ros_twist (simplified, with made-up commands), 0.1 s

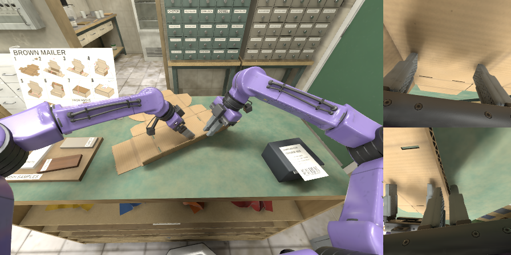R 485 -135 69, -1 49 -87, -92 -34 -19, 13. L 562 -55 20, 18 -51 -84, 95 33 0, 91. Base. Head -9 45. Camera 129 -13 453, 70 -11 -70, -16 -99 0

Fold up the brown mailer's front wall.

right_twist: {linear: {x: 0.003, y: 0.004, z: 0.000}, angular: {x: 0.00, y: 0.00, z: 0.00}}
right_gripper: {position: 0.019}
left_twist: {linear: {x: -0.001, y: -0.003, z: -0.001}, angular: {x: 0.00, y: 0.00, z: 0.00}}
left_gripper: {position: 0.091}
cmd_vel: {linear: {x: 0.000, y: 0.000}, angular: {z: 0.00}}
head: {pan: 0.00, tilt: 0.00}
